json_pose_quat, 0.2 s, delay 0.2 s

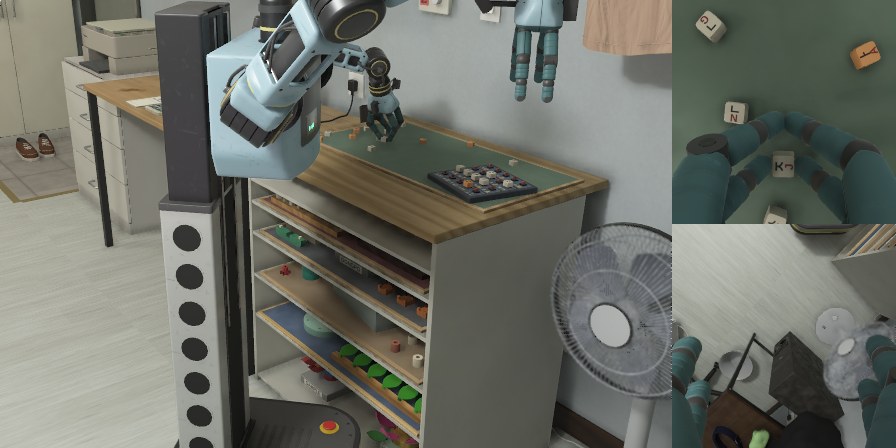R 493 -240 397, 0 0 -100, 0 100 0, 112, tips 19 -66 131, 19 66 131, -19 66 131, -19 -66 131. L 209 686 46, 16 31 -94, 89 -45 0, 0, tips 19 7 131, 19 -7 132, -19 -16 132, -19 16 131. Base. Camera 377 -1387 636, -14 91 -39, 99 15 1
{"right": {"position": [0.493, -0.240, 0.397], "rotation": [0.001, 0.000, -1.000, 0.001], "gripper": 0.112, "thumb": [0.019, -0.066, 0.131], "index": [0.019, 0.066, 0.131], "middle": [-0.019, 0.066, 0.131], "ring": [-0.019, -0.066, 0.131]}, "left": {"position": [0.209, 0.686, 0.046], "rotation": [0.092, -0.839, -0.515, -0.149], "gripper": 0.000, "thumb": [0.019, 0.007, 0.131], "index": [0.019, -0.007, 0.132], "middle": [-0.019, -0.016, 0.132], "ring": [-0.019, 0.016, 0.131]}, "base": [0.000, 0.000, 0.000]}

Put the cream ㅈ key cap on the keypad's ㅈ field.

{"right": {"rotation": [0.001, 0.000, -1.000, 0.000]}, "left": {"position": [0.279, 0.619, 0.080], "rotation": [0.059, -0.931, -0.321, -0.165], "thumb": [0.019, 0.006, 0.129], "index": [0.019, -0.001, 0.129], "middle": [-0.019, -0.010, 0.130], "ring": [-0.019, 0.009, 0.129]}}
